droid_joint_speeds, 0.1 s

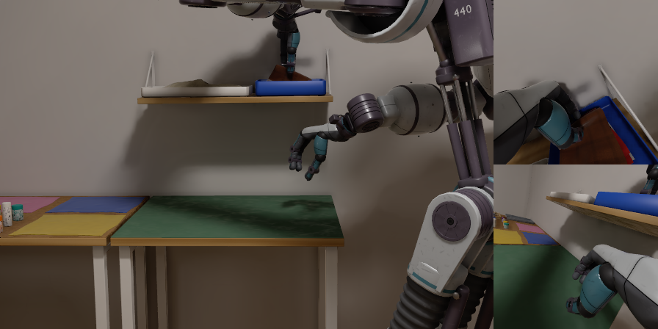R joints 37 57 -65 135 -11 -72 96, 513 -151 899, 34 19 -92, 93 -20 31, 44, tips 21 26 153, 30 90 155, 6 90 154. L joints 108 5 -91 84 67 -55 43, 707 -323 1184, 7 -8 -99, -71 70 -11, 20, tips 21 -38 153, 30 -79 155, 6 -78 154. Torso joints 540. Base. Camera -784 1398 1202, 69 -71 -14, -72 -70 -1

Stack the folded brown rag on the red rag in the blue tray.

[0.00, 0.00, 0.00, 0.00, 0.00, 0.00, 0.00, 0.63, 0.000, 0.000, 0.000, 0.000, 0.000, 0.000, 0.000, 0.000, 0.000, 0.02, 0.07, 0.07, 0.10, -0.13, 0.04, 0.08, 0.83, 0.000, 0.000, 0.000, 0.000, 0.000, 0.000, 0.000, 0.000, 0.000, 0.000, 0.000, 0.000, 0.00]
